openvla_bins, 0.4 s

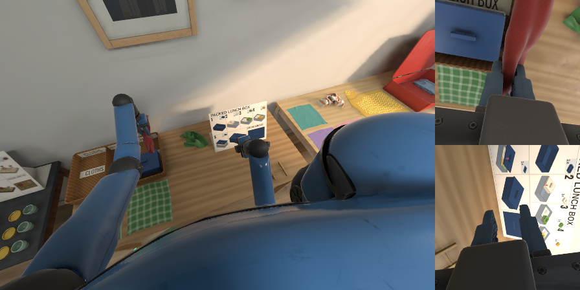R 111 1 756, -17 -6 98, -31 -95 -11, 32. L -407 -67 818, 0 52 85, 94 -29 17, 16. Base. Camera 1726, 0 -52 -85

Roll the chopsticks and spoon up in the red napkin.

128 128 128 128 128 128 86 128 128 128 128 128 128 39 128 129 128
